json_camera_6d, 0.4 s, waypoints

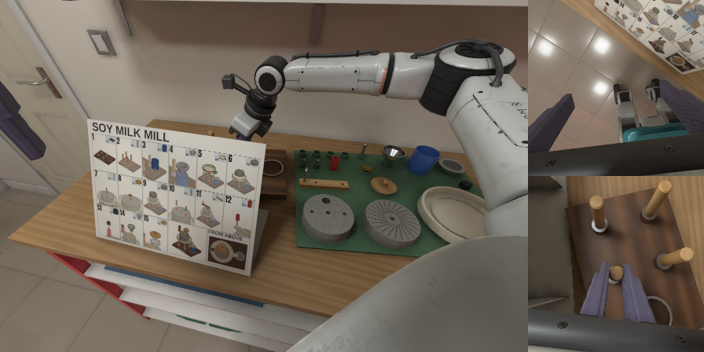R -80 -63 616, -38 53 76, 46 -60 65, 19. L -299 -9 188, 0 73 68, 87 -34 37, 128. Base. Head -30 43. Camera 495, 0 -73 -68
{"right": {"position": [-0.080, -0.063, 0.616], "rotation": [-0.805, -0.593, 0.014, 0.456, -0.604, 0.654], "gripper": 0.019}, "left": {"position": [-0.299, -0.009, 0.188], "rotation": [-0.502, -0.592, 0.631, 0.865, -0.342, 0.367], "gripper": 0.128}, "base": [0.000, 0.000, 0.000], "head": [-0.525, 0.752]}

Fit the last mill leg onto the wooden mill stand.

{"right": {"position": [-0.080, -0.057, 0.622], "rotation": [-0.805, -0.593, 0.013, 0.455, -0.604, 0.654], "gripper": 0.000}, "left": {"position": [-0.299, -0.009, 0.188], "rotation": [-0.502, -0.592, 0.631, 0.865, -0.342, 0.367], "gripper": 0.128}, "base": [0.000, 0.000, 0.000], "head": [-0.525, 0.752]}
